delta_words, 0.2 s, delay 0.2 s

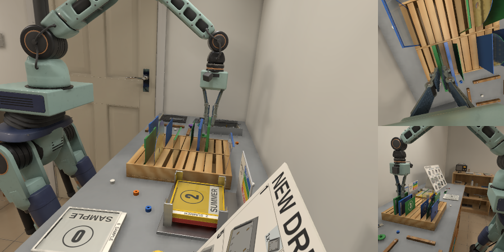R 96 227 836, 0 100 0, -99 0 12, 8. Base. Camera 1178, 2 29 96, 100 -7 0

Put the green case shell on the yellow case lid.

R left 1 up 103 near 1 tipaway 1 cw 1 close 8 B500500500
